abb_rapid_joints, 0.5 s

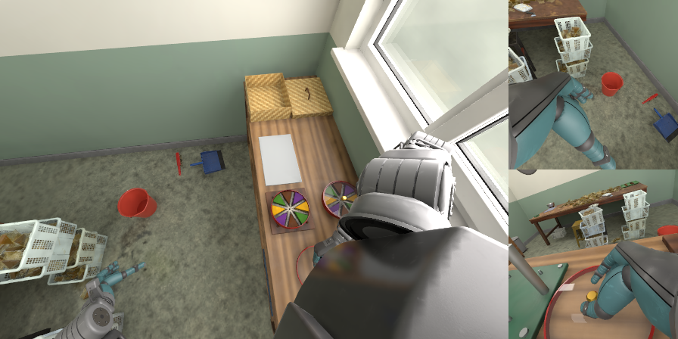R joints -40 58 -58 95 9 29 43, -81 -158 51, -38 66 -65, 87 50 0, 21, tips 15 22 124, 15 72 125, 6 44 74, -10 40 66. L joints 4 18 -10 107 20 -72 63, 537 195 230, 9 -58 -81, -81 -52 29, 96, tips 15 12 123, 21 -106 124, 4 -106 125, -13 -107 122. Torso joints 547. Base. Camera 192 -52 910, 22 -37 -90, -86 -52 0
T_ROB_R: MoveAbsJ [-40.1,57.6,-58.1,95.2,9.4,29.3,43.3], vmax, fine, tool0;
T_ROB_R: g_MoveTo 20.5;
T_ROB_R: Set_thumb [14.9,22.0,124.4];
T_ROB_R: Set_index [15.1,71.6,125.3];
T_ROB_R: Set_middle [5.8,43.5,73.9];
T_ROB_R: Set_ring [-10.3,40.2,66.1];
T_ROB_L: MoveAbsJ [4.0,18.3,-10.0,107.3,19.8,-71.9,63.2], vmax, fine, tool0;
T_ROB_L: g_MoveTo 96.0;
T_ROB_L: Set_thumb [15.0,12.0,123.1];
T_ROB_L: Set_index [21.1,-105.6,124.2];
T_ROB_L: Set_middle [4.0,-106.2,125.3];
T_ROB_L: Set_ring [-12.6,-106.9,121.5];
Set_torso [547.2];
Set_base [0.0,0.0,0.0];

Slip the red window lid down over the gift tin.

T_ROB_R: MoveAbsJ [-36.4,54.2,-60.6,90.3,7.7,30.3,45.6], vmax, fine, tool0;
T_ROB_R: g_MoveTo 14.0;
T_ROB_R: Set_thumb [14.9,27.0,123.9];
T_ROB_R: Set_index [15.1,67.5,124.8];
T_ROB_R: Set_middle [5.7,43.6,74.1];
T_ROB_R: Set_ring [-10.3,40.2,66.2];
T_ROB_L: MoveAbsJ [4.0,18.2,-10.1,107.3,19.8,-71.9,63.2], vmax, fine, tool0;
